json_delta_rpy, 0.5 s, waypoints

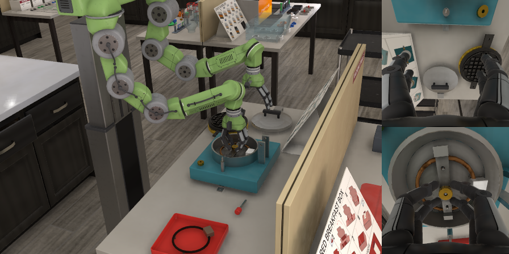R 457 39 110, 0 0 -100, 100 -7 0, 19, tips 19 -19 147, 18 16 146, -18 16 146, -18 -17 146. L 457 268 201, 0 0 -100, -100 0 0, 126, tips 18 74 146, 18 -74 147, -18 -74 146, -18 74 146. Base. Camera 1077 -1464 1092, -42 77 -48, 89 44 -7

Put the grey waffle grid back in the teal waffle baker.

{"right": {"position": {"x": 1.4, "y": 0.3, "z": 8.6}, "rotation": {"roll": 0.0, "pitch": 0.0, "yaw": -0.1}, "grip": 0.33, "thumb": {"thumb_x": 0.0, "thumb_y": -12.3, "thumb_z": 0.3}, "index": {"index_x": 0.0, "index_y": 15.3, "index_z": 1.0}, "middle": {"middle_x": 0.0, "middle_y": 15.4, "middle_z": 0.9}, "ring": {"ring_x": 0.0, "ring_y": -14.2, "ring_z": 0.9}}, "left": {"position": {"x": -3.5, "y": 6.5, "z": -3.4}, "grip": 0.90, "thumb": {"thumb_x": 0.0, "thumb_y": -12.0, "thumb_z": 0.0}, "index": {"index_x": 0.0, "index_y": 11.0, "index_z": 0.0}, "middle": {"middle_x": 0.0, "middle_y": 12.0, "middle_z": 0.0}, "ring": {"ring_x": 0.0, "ring_y": -12.0, "ring_z": 0.0}}, "base": {"forward": 0.0, "left": 0.2, "turn_left": 0.0}}
